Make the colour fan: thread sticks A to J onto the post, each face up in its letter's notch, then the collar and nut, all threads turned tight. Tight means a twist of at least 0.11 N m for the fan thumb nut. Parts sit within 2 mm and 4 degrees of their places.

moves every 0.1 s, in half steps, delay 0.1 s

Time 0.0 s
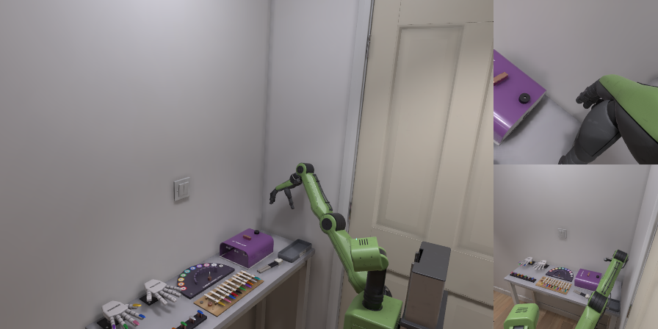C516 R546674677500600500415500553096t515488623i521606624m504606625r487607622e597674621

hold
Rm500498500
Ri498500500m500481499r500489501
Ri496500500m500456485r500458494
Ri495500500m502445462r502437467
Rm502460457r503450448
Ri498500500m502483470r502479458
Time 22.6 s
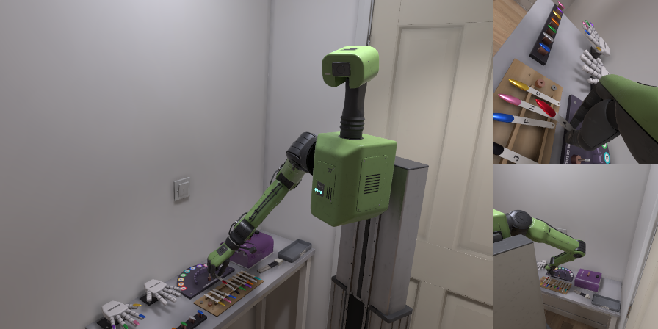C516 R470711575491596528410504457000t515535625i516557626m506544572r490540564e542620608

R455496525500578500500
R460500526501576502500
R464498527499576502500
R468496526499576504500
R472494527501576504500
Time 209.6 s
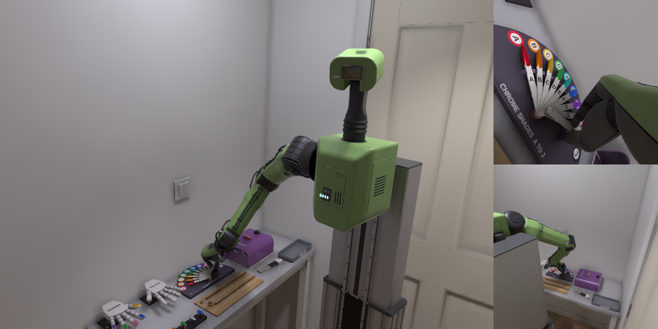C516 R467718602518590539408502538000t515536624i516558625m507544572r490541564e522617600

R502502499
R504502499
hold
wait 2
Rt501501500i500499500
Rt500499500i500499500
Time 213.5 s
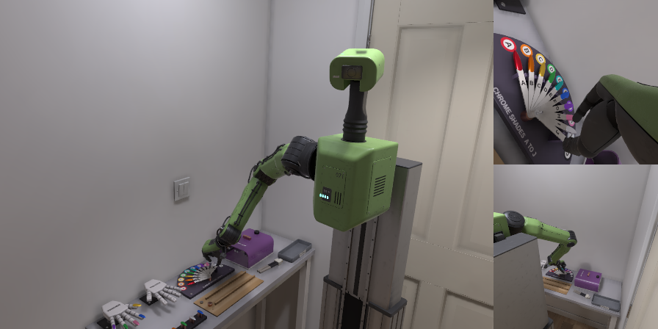C516 R468713602516590540408499538028t515518626i514579628m507544575r490541566e520611602

Rt500470497i501527496
hold
Rt501492498
hold
hold
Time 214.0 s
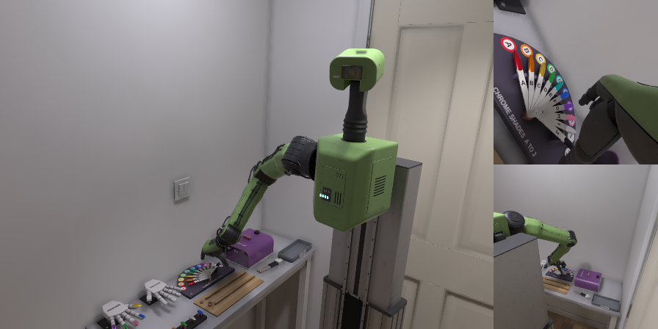C516 R468713602516590540408499538072t515488623i515605624m507544575r490541566e520611602

R496488487501504504500t500508501i500492501
R491480469501512510500t500511501i500489501
R484480444495526518500t500513501i500488501
R480486425487540527500t500511497i500487491
R480494416482550530500t500511491i500487486
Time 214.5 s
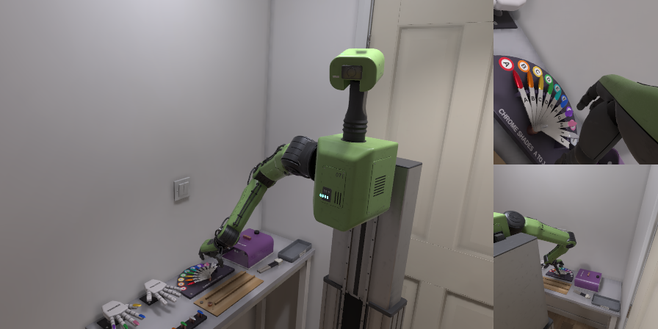C516 R465710594512592536414492550052t516501624i515592625m507544575r490541566e519613601

R484500417481554528500t500513483i501488484
R488500414480554525500i501490491
R486500410478554523500t501511491i502490496
R489504412479556521500t501510497i501491499
R494514416480558518500t501510499i501489500
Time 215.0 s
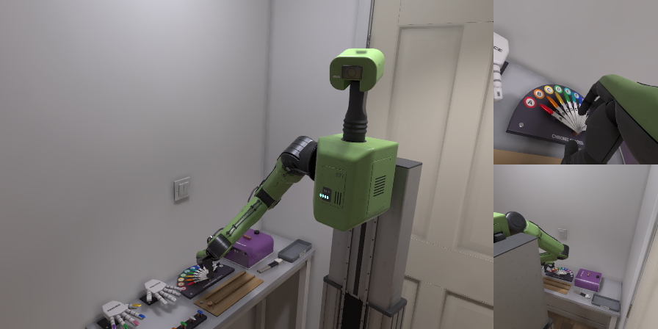C516 R461709570501599515451488586024t516519607i517572608m507544575r490541566e522631589

R500532427482558511500t501509499i501495500
R502546441487554506500i501495500
R503546462492540500500t500505500
R503536480498522499500t499495500i500498499m500500499
R503518495499510498500t499495500i500498499m500500498r500500499
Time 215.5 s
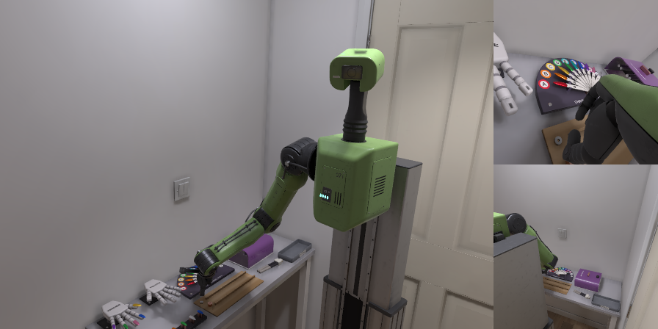C516 R460719554498600504495496600009t517529606i518562608m507544574r490541566e520648567

Rt501502500i500499500m499500500r500499501
R500500500t501504500
Rt501504500m500500501r500500501
R500502500500498500500t500500499i500499500r500500499
R500510500498494499500t500502500i499500500r500501500
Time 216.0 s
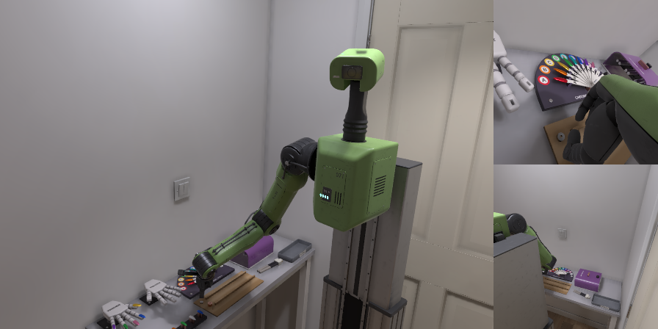C516 R460720554499600504497496600007t518530606i518562608m506543574r490540566e520648566

R499520498496490499500t500500499i500499500m500500499r500500499
R499524498496494499500r500500499
R499524498498502499500t500501500i500501500m500500501r500499500
R499526498498506499500i500501500m500500501r500500501
R500528500498508501500
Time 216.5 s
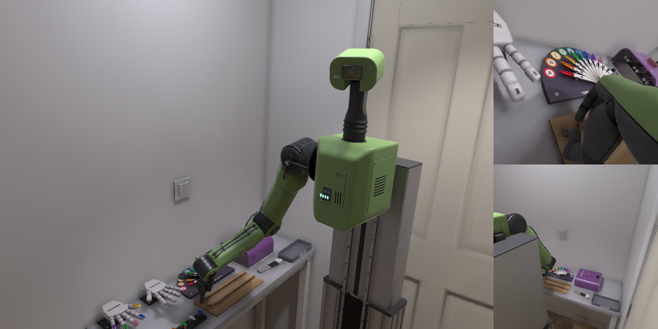C516 R460725554500600501494499600006t518531606i518562608m506543574r490540566e520649565

R500524500498508501500
R500518500
R500514500499504498500
R500510500
R499506498500502500500
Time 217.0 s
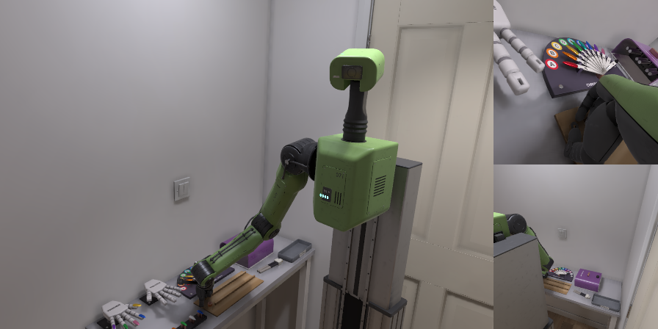C516 R460731554501600500499500600006t518532606i518562608m506543574r490540566e519650561

R500504500
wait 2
R500500500
hold
Rt500504500i500496500
Ri500495500
Rt500504500
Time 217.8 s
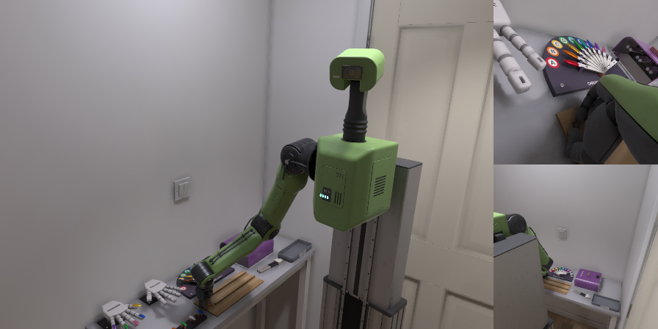C516 R460732554501600499500501600005t518533606i518561608m506543574r490540566e519651561

Rt500498500i500499500
Rt500500499i500498499m500500498r500500498
Rm500500497r500500497
Rt500502499m500500497r500500497
Ri500498499m500500497r500500497
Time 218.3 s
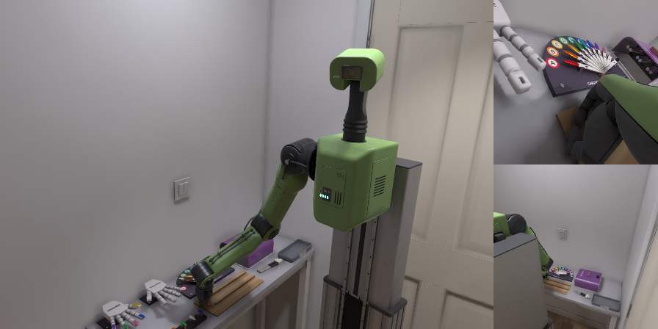C516 R460732554501600499500501600002t517534606i518558608m507543572r490540565e519651561

Rm500500497
Rr500501498
Rt500502500
hold
R500498500
R500482500502500501500
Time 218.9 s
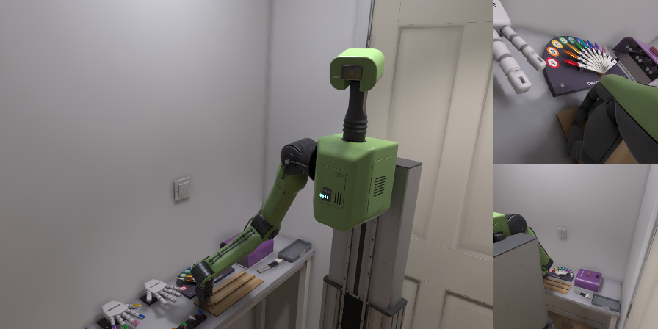C516 R460732554501600499500501600001t517535606i518558608m507543569r490541561e519651561

R501462502505496503500
R498440521506482507500
R496426543505466511500
R498428563508450512500t501502499
R499442575509440508500
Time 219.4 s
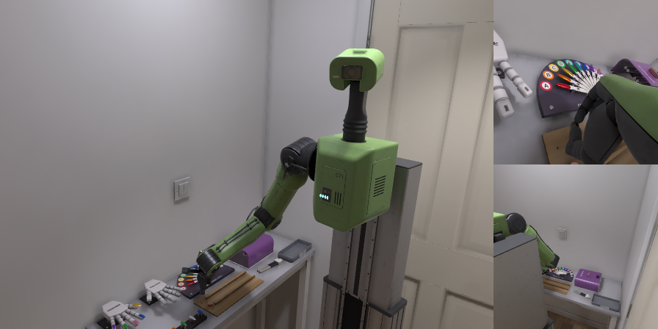C516 R459718560494600503483496598001t517535606i518558607m507543569r490541561e521646572

R504458584511436501500
R507468588513436494500
R511486588513442488500
R514506585508448483500
R515528573498462486500
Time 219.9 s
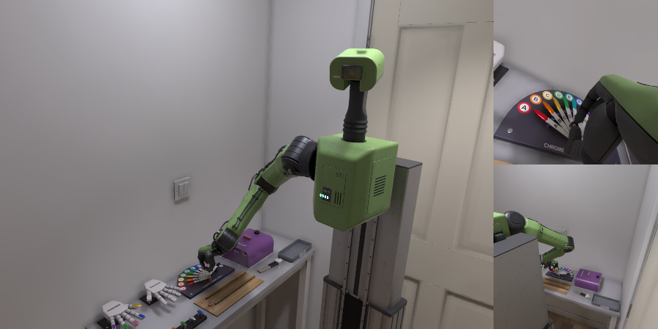C516 R461710583495599510434489574000t518535606i518558607m507543569r490541561e521619598

R515540552486476489500
R511538530486486494500
R506526513489494497500
R502512501494498500500
hold
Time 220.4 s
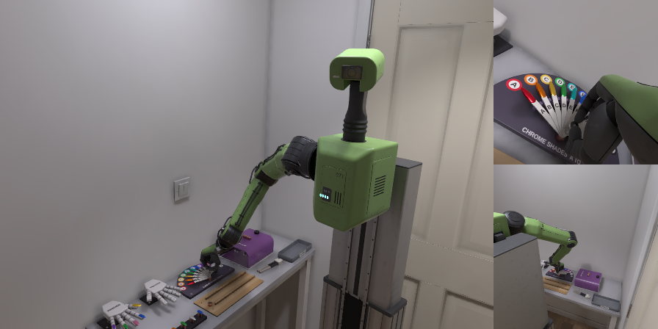C516 R464718592501600500421500562000t518535606i518558607m507543569r490541561e521612603

hold
hold
R501504502500502500500
R501506502500504500500
R500508500
R500506500500502500500
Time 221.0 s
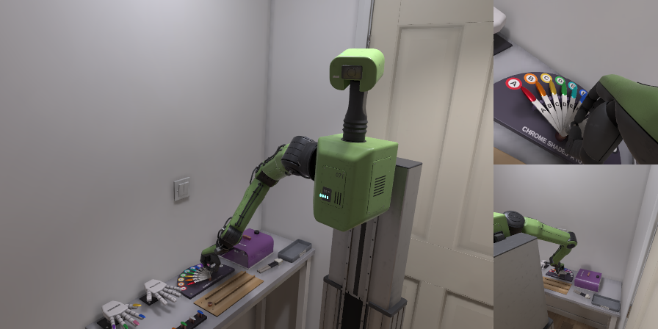C516 R464719593501600500422501563000t518535606i518558607m507543569r490541561e522613602

hold
hold
hold
R500500500
R500502500
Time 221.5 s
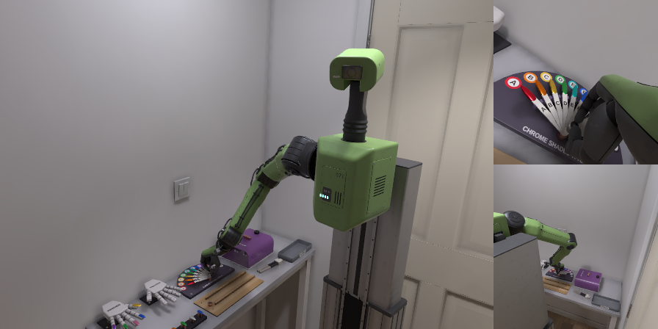C516 R464720593501600500423501563000t518535606i518558607m507543569r490541561e523614602

hold
R498504501
hold
R499504498500502500500t500502499
R499504498
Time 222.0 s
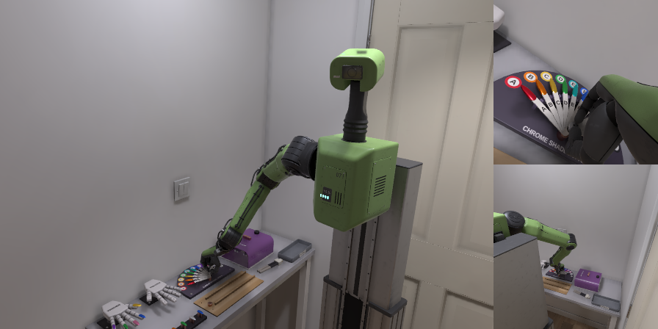C516 R464721593500600500423500564001t518535606i518557607m507543568r490541561e523615601

R500504500
Ri500499500
R500502500
hold
Rt500503499
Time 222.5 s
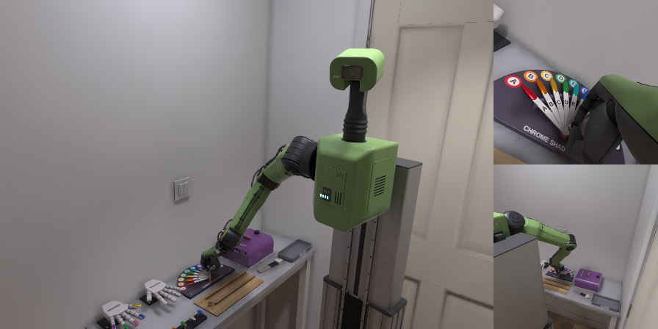C516 R464721592501600500423501564001t518535606i518557608m507543568r490541561e523616601

hold
R500504500
R500506500
R500506500
R500506500
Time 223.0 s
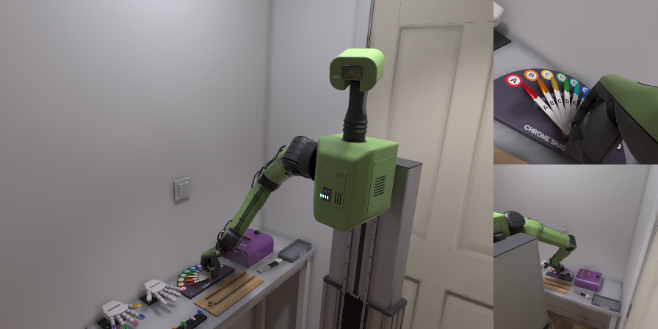C516 R464722592501600500423501564000t517535606i518557608m507543568r490541561e524616601

Ri500498499
R500502500
hold
hold
Rt500501500i500499500
Rt500499500i500499500
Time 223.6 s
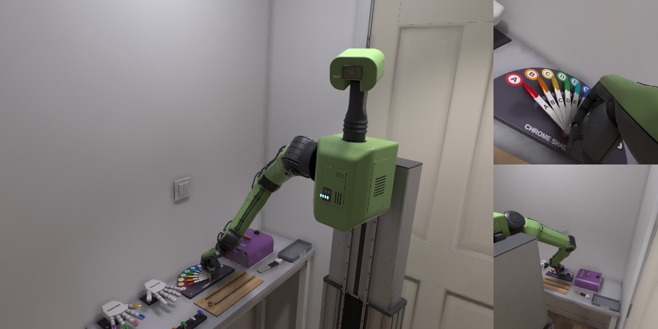C516 R464722592501600500423501564000t517535606i518557608m507543568r490541561e524617600

Rt500498500i500502500
Rt500497501i500503500
Rt500495501i499506500m500500501r500500501
R500500500t500497500i499505500m500500503r500499503
Rm500500504r500499504
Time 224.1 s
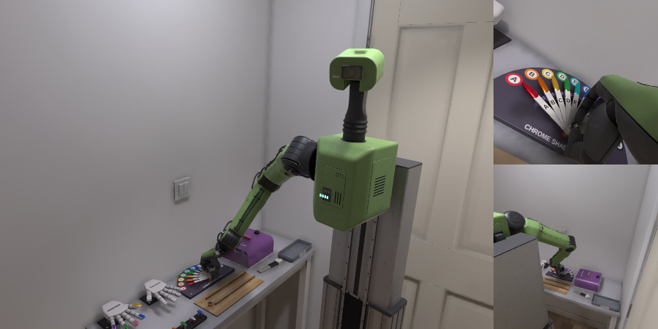C516 R464723593501600500423501564007t517531607i518562608m507543569r490541561e524617600

Rm500500504
R500498500r500500502
R502494499
R502482499501500502500r500500501
R500464500
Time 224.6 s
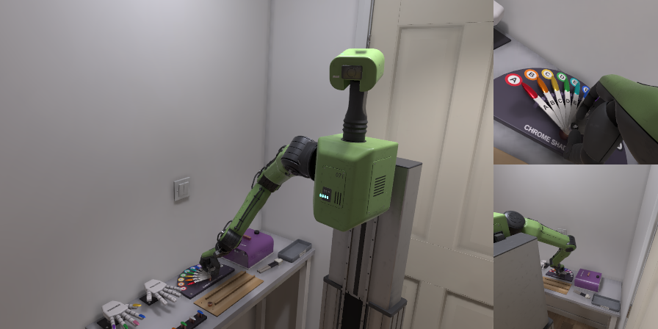C516 R464722593501600500423501564008t517530606i518564608m507543573r490540565e524617600

R500456500501500504500m500500501
R501460502
R501468502499500502500
R502472499
R501478498
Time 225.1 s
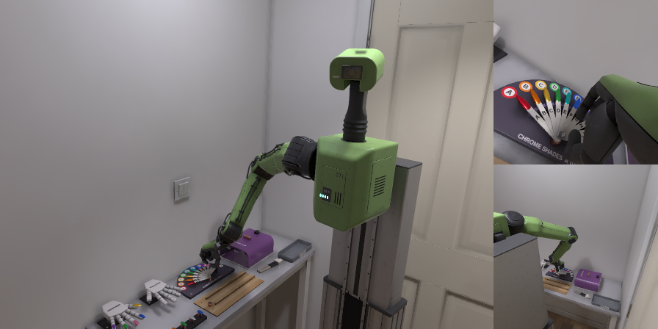C516 R464713593498600500423499564008t517530606i518564608m507543574r490540566e517605604

hold
R502498499
hold
hold
Rt501499501i500501502
Rt501493509i498509511
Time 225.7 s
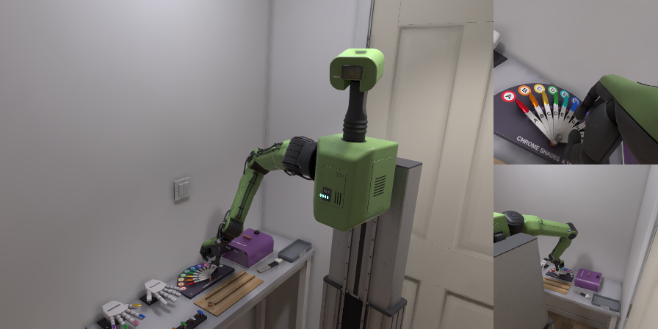C516 R464710593498600500423499564008t517530606i518564608m507543574r490540566e514601605

Rt501480517i497525517
Rt499467516i498533513
Rt498468507i500526504
Rt498479500i501516498
Rt498490498
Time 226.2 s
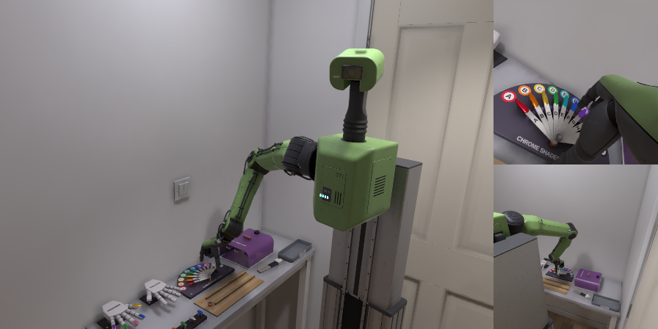C516 R464710593498600500423499564062t517495625i515600625m507543574r490540566e514601605

hold
hold
R502500485499508504500t500509501i500492502
R503502468498520509500t500511501i500488502
R505504446498532513500t500513501i500488501
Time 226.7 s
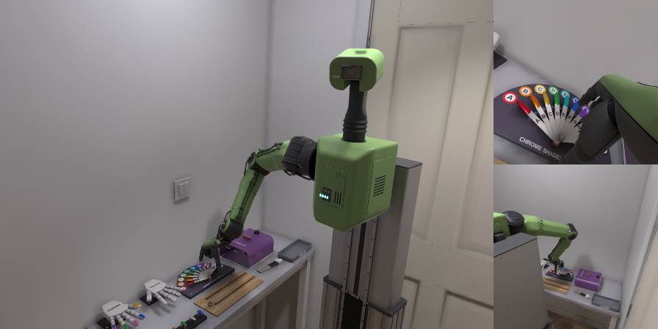C516 R464710591496600499426498567063t515494624i515601625m507543574r490540566e514602605

R507504429498544513500t500512500i500489500
R506502419497548511500t500511500i500489500
R506500415498550507500t500511500i500489500
R506500415498550501500t500511500i500489500
R510500414499550496500t500510500i500489500
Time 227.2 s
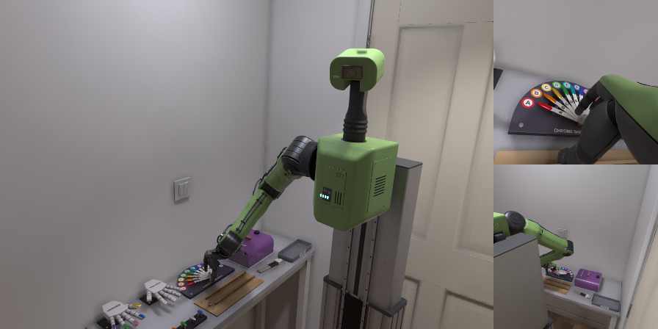C516 R466711569487599501463494593033t515513625i515580626m507543574r490540566e526630592

R510498414500548492500t500509500i500488500
R511496418500544487500t500509500i500494500
R508496435500532487500t500508500i500494500
R507498460501520489500t500502499i500495499m500500499
R503500482t500502499i500492499m500500497r500500498
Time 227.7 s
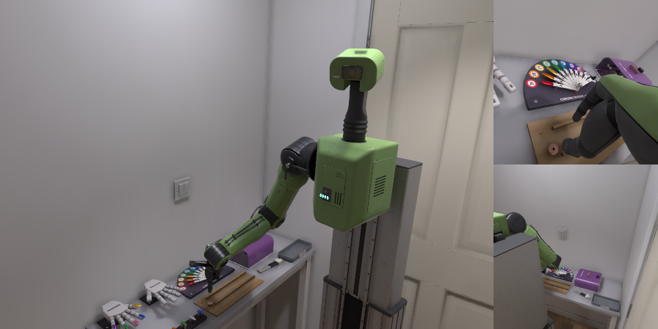C516 R468710552496600504494496600016t515525625i515569626m507543574r490540566e525645574

R501500496i500498500m499500500r500500501
R502500501500500500500t500504500i500498500m500500499r500500499
Rt500501500i500502500m500500502r500500501
hold
R499510498e500510500
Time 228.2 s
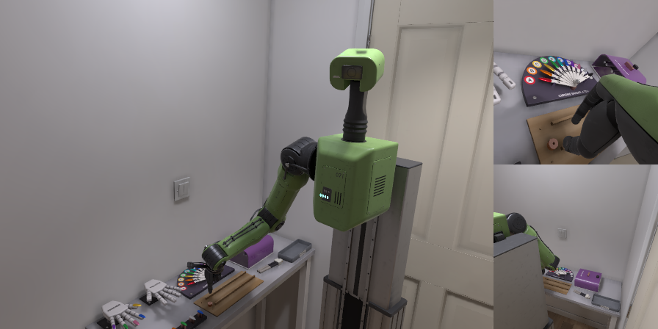C516 R469710551498600504496495600012t516527624i516565625m507543574r490540566e524647571

R500522500e499524498
R500530500e500532500
R500524500e500526500
hold
hold
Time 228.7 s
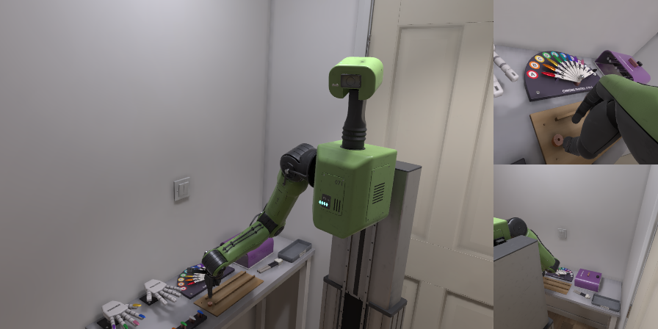C516 R468716551498600505496495600013t515527624i516566625m506543574r490540566e524652571

hold
hold
R498510501498492499500
R498520499495486497500
R500524500495492497500
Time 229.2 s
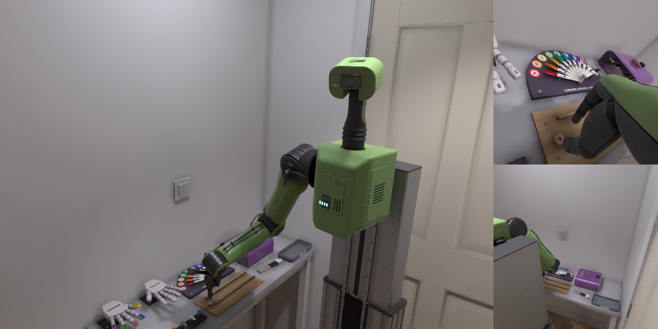C516 R468717551498600503493497600013t515527624i516566625m506543574r490540566e524652571

R499526498498500499500
R499526498498506499500
R499526498498506499500
R500524500498506501500
R500520500498506501500
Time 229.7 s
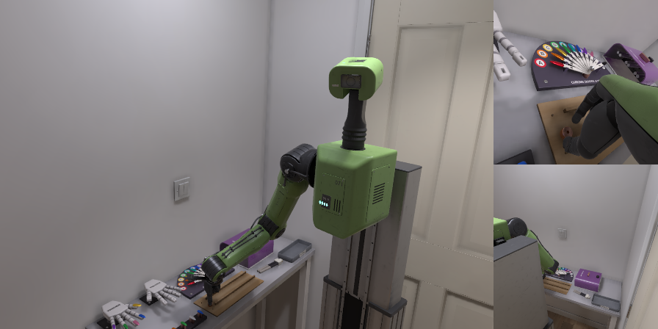C516 R468724550500600501494499600013t515527624i516566625m506543574r490540566e525654569

R500514500
R500510500500502500500
R500506500500502500500
R500504500
R500502500
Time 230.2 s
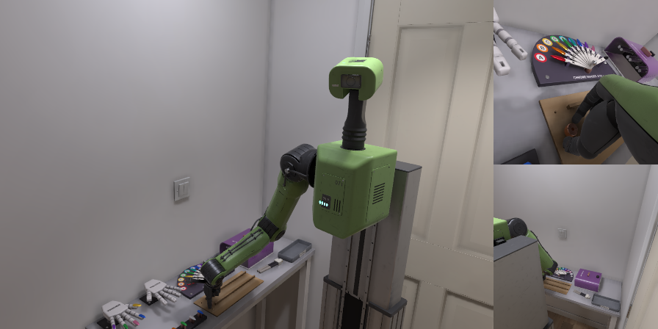C516 R468727550500600500497500600013t515527624i516566625m506543574r490540566e525655567

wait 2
Rt500503500i500496500
hold
Rt500503500i500496500
Rt499503500i500496500
Ri500496500
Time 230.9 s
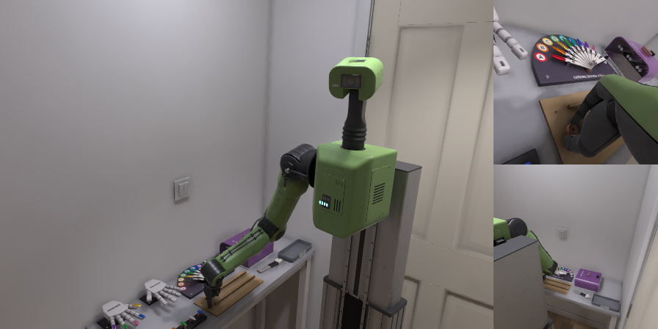C516 R468727550500600500497500600008t516530624i516562625m506543574r490540566e525655567

Rt500499500i500499500
Rt501503499i501496498m500500499r500500499
Rt501506499i501494498m500500497r500500497
hold
Rt500507499m500500497r500500497
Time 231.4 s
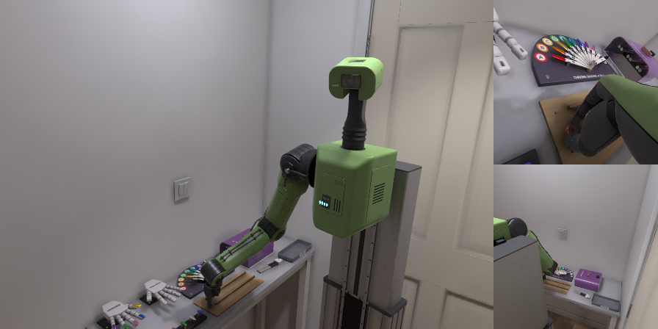C516 R468727550500600500497500600006t516531624i516560625m507543572r490540564e525655567

Rm500500497r500500497
Ri501494498m500500497
Rm500500497r500500497
hold
R500490500t500507498m500500497r500501498
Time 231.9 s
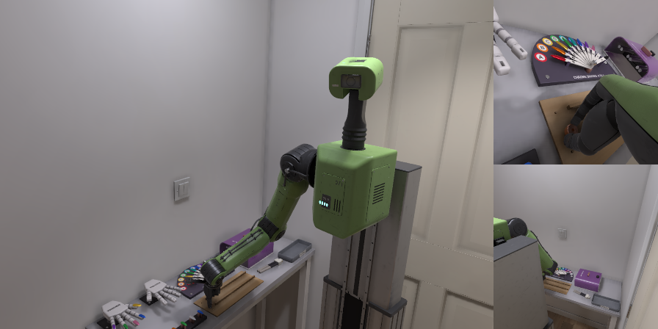C516 R468727550500600500497500600005t516531624i516560625m507544568r490540560e525655567

R500474500502500501500
R497452511504490507500
R492432531503474516500m500501498r500501499
R490430553502458520500
R490442572505450517500
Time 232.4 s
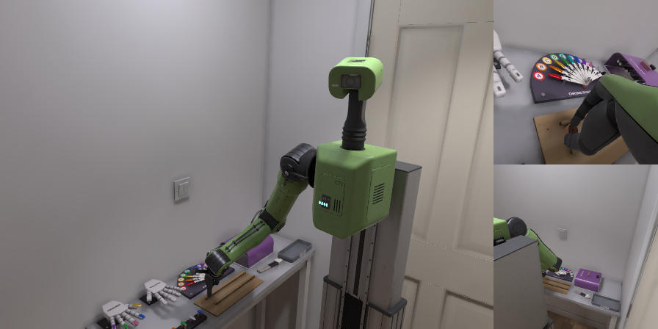C516 R466714556490599501480497598005t516532624i516560625m507544564r490542558e526646581

R489462584511446509500
R487480591513446500500
R488492595513446494500
R491498596513446488500
R494508587510452483500
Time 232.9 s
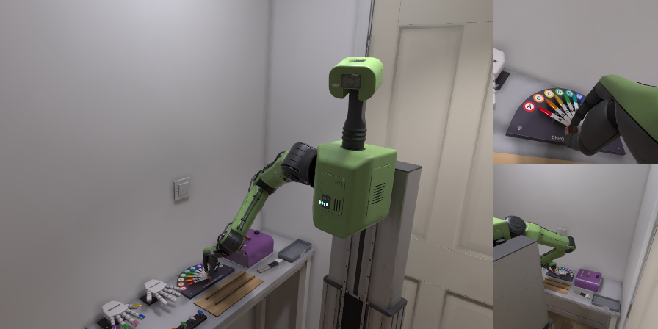C516 R463709581489599506436489576006t516532624i516560625m507545564r490542558e517614603

R500520571501462481500
R502522549494476485500
R503518526491488490500
R503512510493496496500
R502506501
